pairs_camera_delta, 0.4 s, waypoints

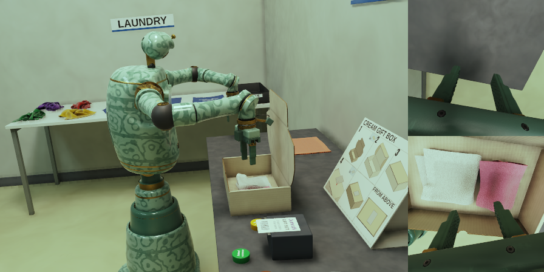R 163 84 1456, 8 96 27, 36 22 -91, 55. L 165 -94 2200, 8 96 27, -100 8 0, 50. Base. Camera 638, -8 -96 -27

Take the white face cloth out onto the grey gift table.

R: position x=-7 y=-14 z=+23 rotation rx=+0.0 ry=-4.3 rz=-0.8 | L: position x=+0 y=+0 z=+0 | base forward=+0 left=+0 turn_left=+0.0
